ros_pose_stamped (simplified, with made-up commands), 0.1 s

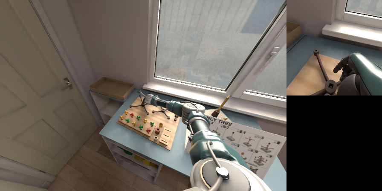R 707 -388 965, 41 25 -88, 53 -85 1, 35, tips 15 12 124, 15 81 126, 6 43 74, -10 40 66, -22 39 60. Base. Head -30 40. Camera 128 -48 1613, 66 -38 -64, -50 -87 0
pose: {position: {x: 0.7074, y: -0.3876, z: 0.9652}, orientation: {x: -0.931, y: -0.268, z: -0.240, w: 0.064}}
gripper: {position: 0.0350}
thumb: {thumb_x: 0.0146, thumb_y: 0.0121, thumb_z: 0.1243}
index: {index_x: 0.0150, index_y: 0.0809, index_z: 0.1256}
middle: {middle_x: 0.0065, middle_y: 0.0435, middle_z: 0.0739}
ring: {ring_x: -0.0100, ring_y: 0.0401, ring_z: 0.0659}
little: {little_x: -0.0216, little_y: 0.0388, little_z: 0.0597}
base: {forward: 0.0000, left: 0.0000, turn_left: 0.000}
head: {pan: -0.524, tilt: 0.697}

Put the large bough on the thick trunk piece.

pose: {position: {x: 0.7071, y: -0.3877, z: 0.9626}, orientation: {x: -0.931, y: -0.266, z: -0.241, w: 0.063}}
gripper: {position: 0.0344}
thumb: {thumb_x: 0.0146, thumb_y: 0.0137, thumb_z: 0.1243}
index: {index_x: 0.0150, index_y: 0.0795, index_z: 0.1256}
middle: {middle_x: 0.0065, middle_y: 0.0436, middle_z: 0.0735}
ring: {ring_x: -0.0101, ring_y: 0.0408, ring_z: 0.0652}
little: {little_x: -0.0214, little_y: 0.0387, little_z: 0.0597}
base: {forward: -0.0001, left: -0.0001, turn_left: 0.000}
